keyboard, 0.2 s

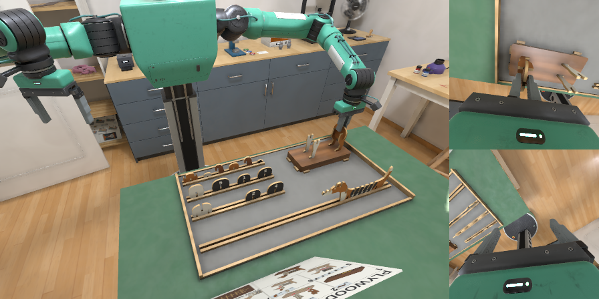R -425 296 504, 0 100 1, -100 0 7, 110. L 468 535 768, 0 100 1, -95 0 -32, 14. Base. Camera 687, -2 64 77, 100 3 0

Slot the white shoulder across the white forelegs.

L> a1 r23 x1
